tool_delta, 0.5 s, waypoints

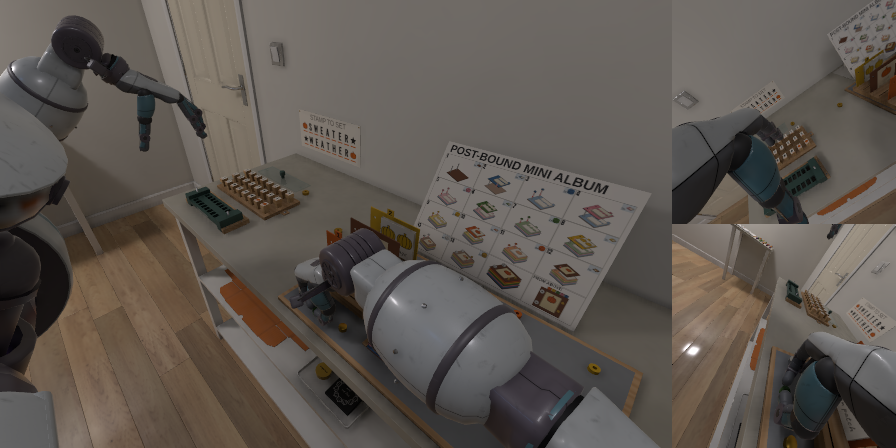R -58 545 488, -1 100 3, -47 -3 88, 2, tips 24 40 134, 27 71 136, 9 54 85. L -423 270 823, 0 100 0, -76 0 -65, 119, tips 21 14 152, 30 -130 154, 6 -130 154. Base. Camera 1353, -2 55 83, 100 3 0

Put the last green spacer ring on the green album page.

R464447429500500500498t502512495i502489495m500501495 L500500500 B500500500
